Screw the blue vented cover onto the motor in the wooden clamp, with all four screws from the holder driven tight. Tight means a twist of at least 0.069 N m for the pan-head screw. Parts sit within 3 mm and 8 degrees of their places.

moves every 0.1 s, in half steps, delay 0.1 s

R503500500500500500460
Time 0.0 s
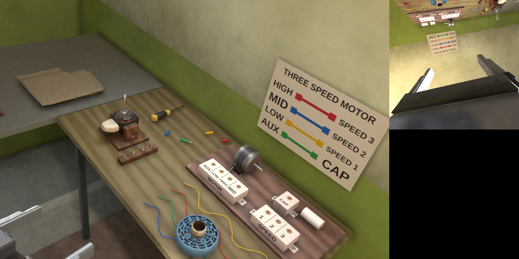C537 R465615332557522579418509556110e514581274

R506504505498500501500
R514512512497500502500
R529526523496500505500
R543540538493500508500
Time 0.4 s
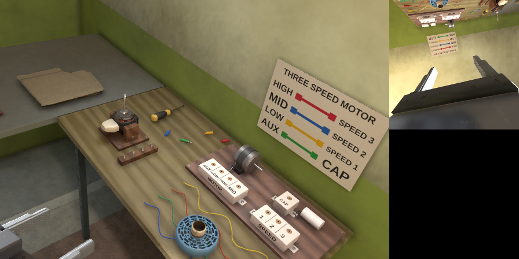C537 R467616333557524579418509556093e515581274

R556552550490500510500
R563558556488500511500
R564562557488500511500
R565564559487500512500
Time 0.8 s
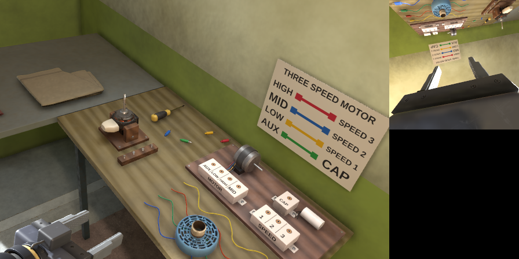C537 R479629345555534576417507556070e522582271

R564562557487498512500
R564562557488498511500
R562562558488500511500
R564562560487500512500
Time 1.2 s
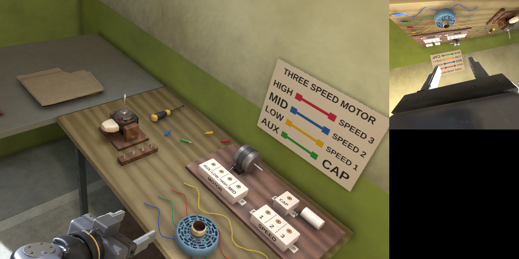C537 R493643358551545573417505555070e524582266

R564562557487500509500
R564562557487500509500
R564562560488500511500
R562562558488500511500
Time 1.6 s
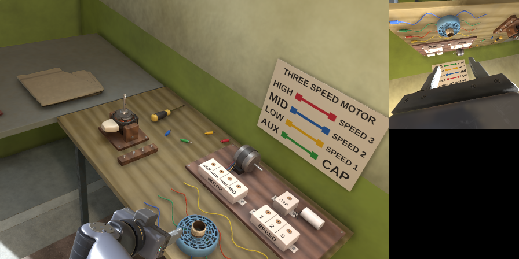C537 R507657371548557567417504555070e518582267

R562562558488500511500
R564564560488500511500
R560568558488500511500
R554572554487500509500
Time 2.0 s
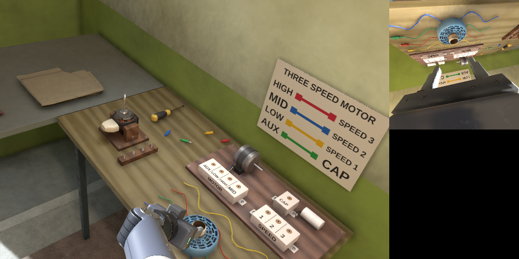C537 R520671384542566562417502556070e512582279

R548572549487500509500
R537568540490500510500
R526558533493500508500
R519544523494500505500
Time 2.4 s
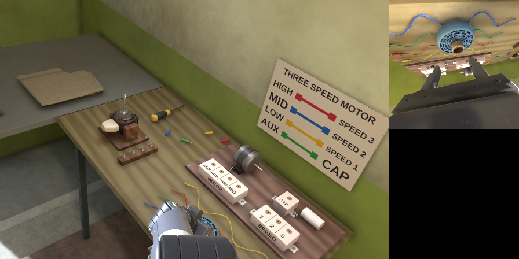C537 R529685393538574556417500556070e512584297

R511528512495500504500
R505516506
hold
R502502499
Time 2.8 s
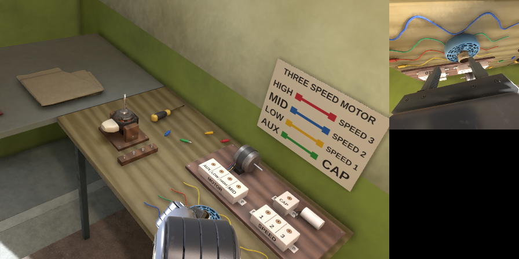C537 R532692397536577553417500556070e513587305

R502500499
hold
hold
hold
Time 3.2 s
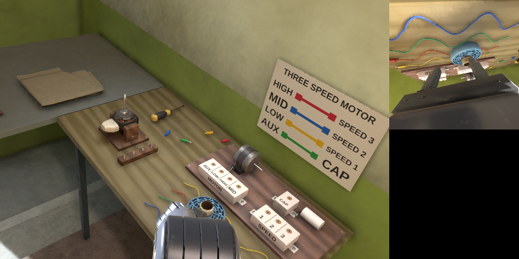C537 R532692397536577553417500556070e513587306

hold
hold
R500498497
hold
R502498499
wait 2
R501500509500500500489
R504502522
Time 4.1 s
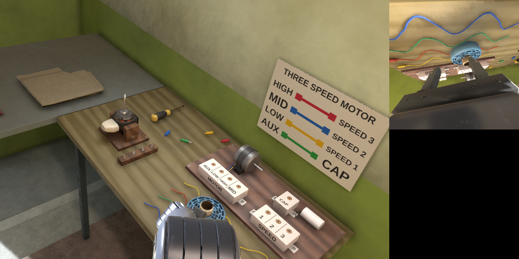C537 R532692397536577553417500556070e513587306

R509506543502500499500
R513510562503498498500
R514512574
R513514575504500499500
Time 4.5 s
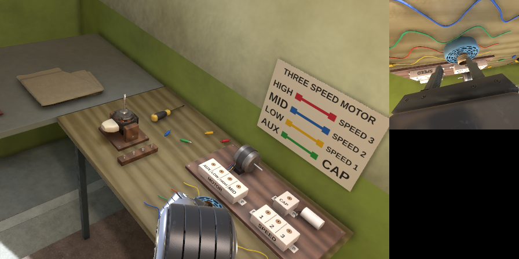C537 R534694408536576554417500555059e513590313

R514516564
R514518547502500499494
R514522537
R516526528
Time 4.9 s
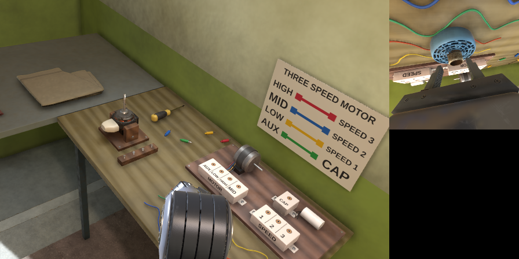C537 R536698420537575555417500555059e514597325

R515526521
R513522518
R508516511
R506506505
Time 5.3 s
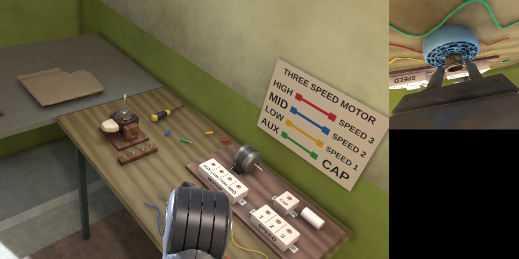C537 R539704426537575555417500555053e516602331

R503502500
hold
hold
R500498497502500499460
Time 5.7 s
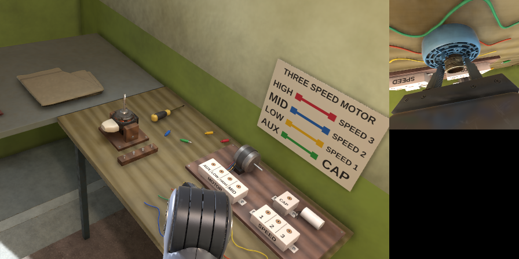C537 R540705427537575555417500555053e516603332

R500498497502500499460
R500498500500498500460
R500498500501500502460
R502498499500500500490
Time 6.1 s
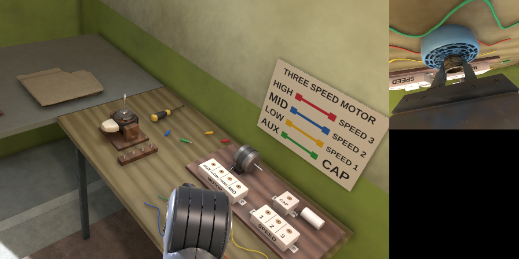C537 R539705427537575556416500555039e516603332

R500498497500500500490
R500498497500500500490
hold
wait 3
R502486499
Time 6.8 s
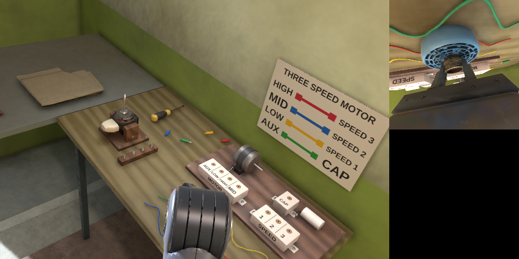C537 R539705427537575555416500555038e516603332

R502468499
R504442495503504500500
R507420492502508499500
R513408488500514500500
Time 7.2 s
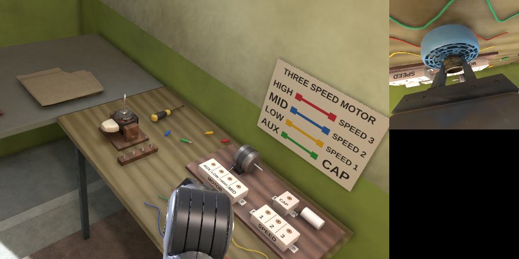C537 R540698427537574556417500556038e516600329

R518400484500522500500
R524404478500530500500
R527408476500534500500
R530408473502536499500
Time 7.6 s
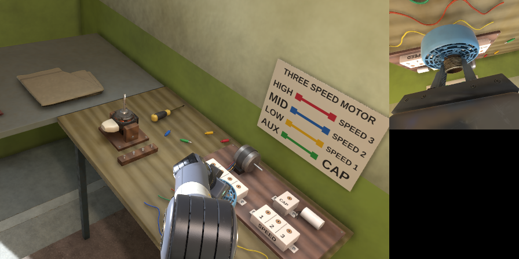C537 R543678423545574549427500568038e515594320

R528412474502536499500
R525420477500534500500
R522432479500528500500
R518448484500520500500
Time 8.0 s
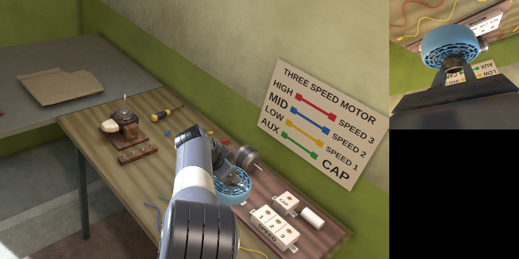C537 R549659418557574536447500585038e515591316

R513462488500514500500
R509476491500510500500
R505486494502506499500
hold
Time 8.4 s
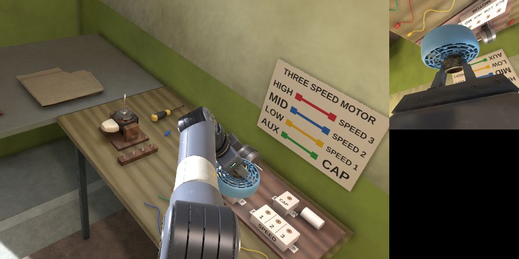C537 R552650416560574528458500591038e515591315

hold
R502498499
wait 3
B501501500
B504506500
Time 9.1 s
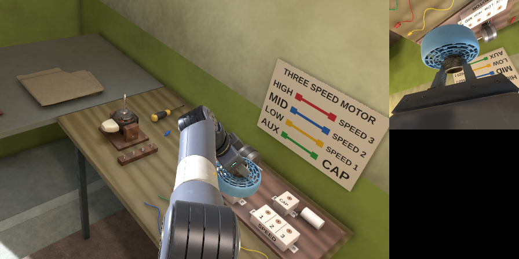C537 R552650416561574528458500591038e515591315

B509512500
B514518501
B519524501
B524531501
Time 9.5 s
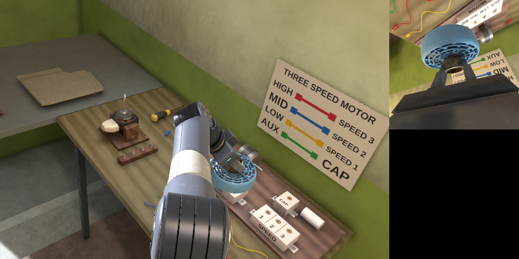C537 R548650420561574528458499591038e511591320

B527536501
B530539501
B534544501
B537548501
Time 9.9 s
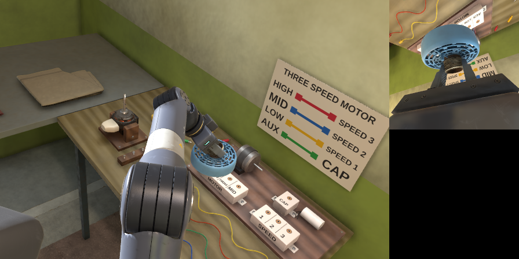C537 R537650432561574528458500591038e498591334

B539551501
B541553502
B542555502
B543556502
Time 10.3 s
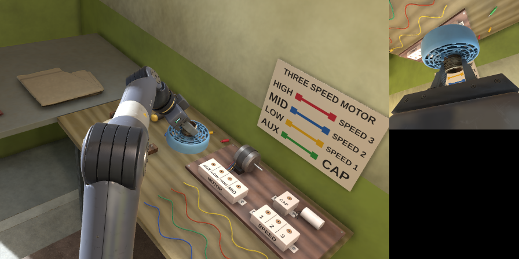C537 R516650455561574529458500591038e479591355

B543555501
B543556501
B542555502
B540553502
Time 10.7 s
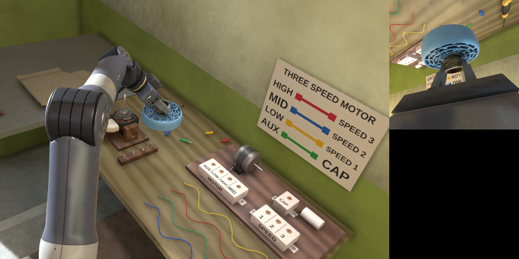C537 R497650476561574529457499590038e458591378

B538550501
B536547501
B533543501
B530538501
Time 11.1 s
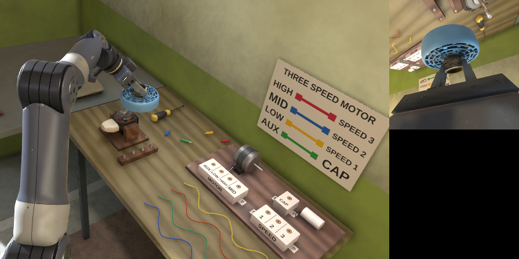C537 R475650500561574529457500590038e439591398

B526533501
B522529501
B517523501
B512516501
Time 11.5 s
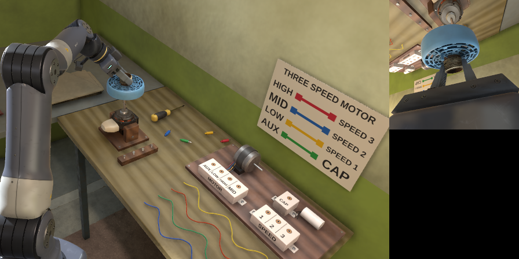C537 R461650514561574529457500590038e426591412

B508510500
hold
hold
hold
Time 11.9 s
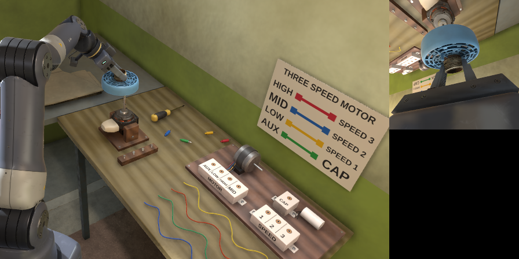C537 R457650518561574529457500590038e422591417

hold
hold
R503508498
R509520499500502500500
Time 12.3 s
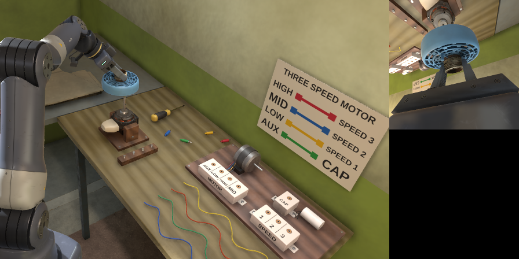C537 R457650518560574530457500590038e422591417

R516540498
R519556499500502500500
R516562498500504500500
R509560499
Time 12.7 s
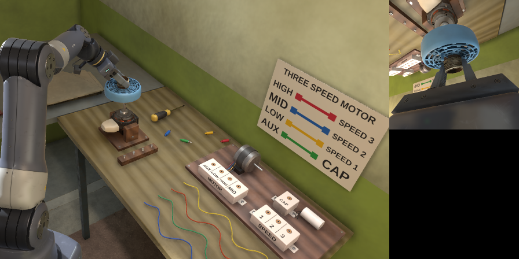C537 R460658518561574528458500591038e423592419

R504558499
R502556499
R500554497
R500548497
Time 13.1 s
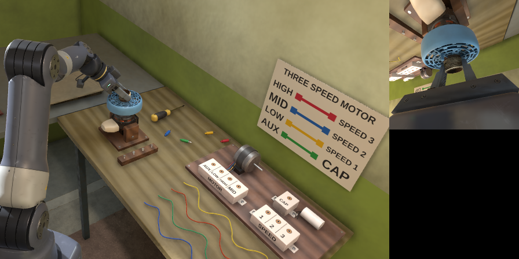C537 R461671518562574528459500591038e423595424

R500538497
R500526497
R499514498
R502508499
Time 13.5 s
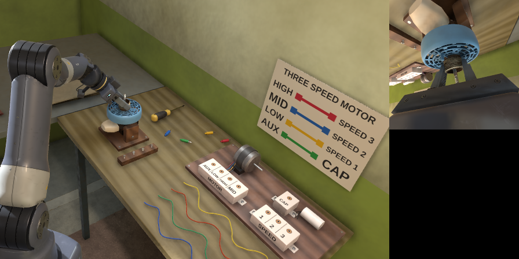C537 R461680518562574528459500591038e424597427

hold
R500500497
hold
hold
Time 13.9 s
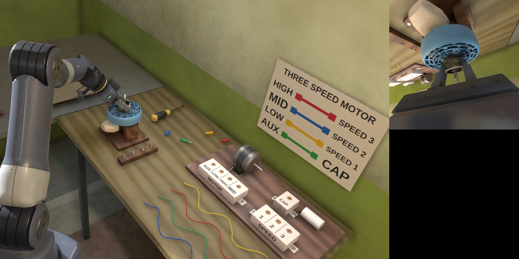C537 R461682518562574528459500591038e424597427

hold
R502500499
R502502499
R502504499
R500506497
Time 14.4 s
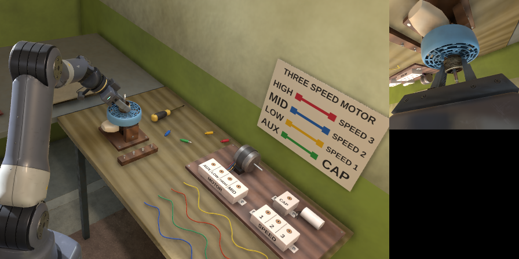C537 R461682518562574528459500591038e424598428

R500506497
R500506500
R499506498
R500506497
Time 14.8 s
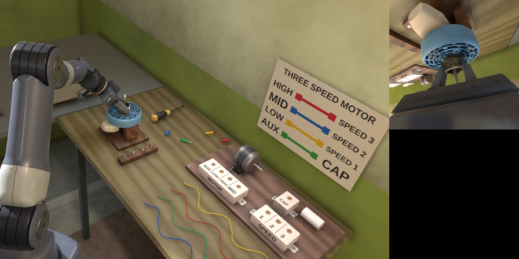C537 R461684518562574528459500591038e424598428

R500508497
R500510497
R502498499
hold
hold
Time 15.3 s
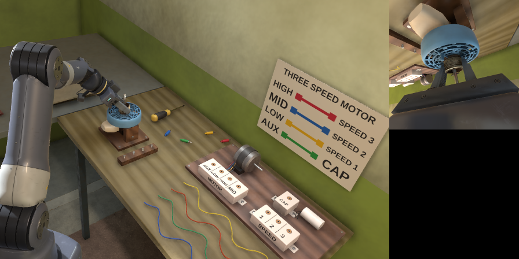C537 R461684518562574527459500591038e424598428

hold
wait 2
R500500497500500500513
hold
hold
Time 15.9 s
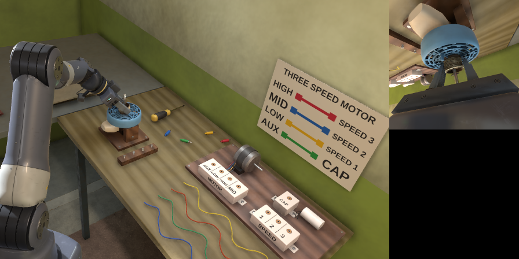C537 R461684518562574527459500591048e424598428

hold
R499496498
R494490495
R486480491
R474466482501502504500
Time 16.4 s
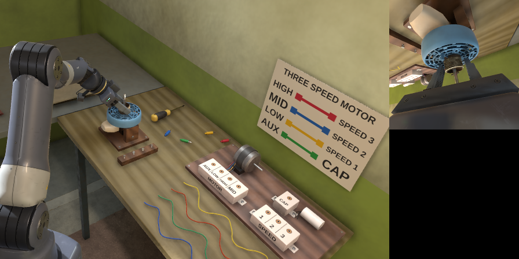C537 R461683518562574527459500591051e423598428

R470458472503504508465
R480468463505512514500
R499486454506518522500
R512500452507522527500
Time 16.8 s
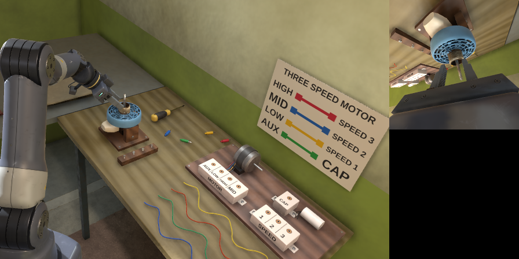C537 R455676513558577526463496593036e422593421

R516506451507524527500
R519508454506526525500
R519508454506526525500
R517512455503526525500
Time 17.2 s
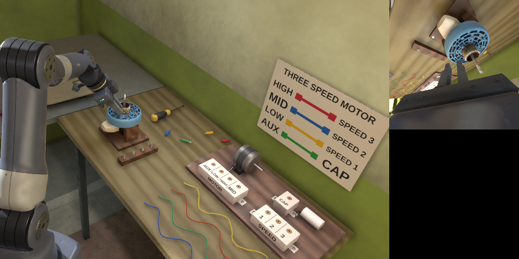C537 R458677502547586521483485597016e425590413

R515514457503528525500
R513518461502528523500
R513522461500528524500
R513526463500528524500
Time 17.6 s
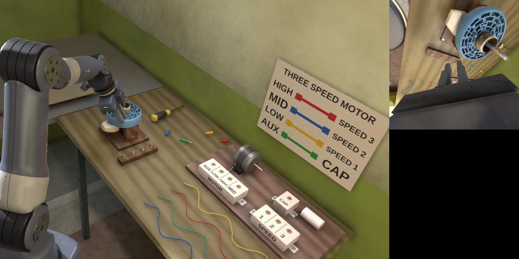C537 R462680493534593515506482598016e428588409

R512528466499528523500
R511534467496528522500
R508536470496528522500
R509538471495530521500
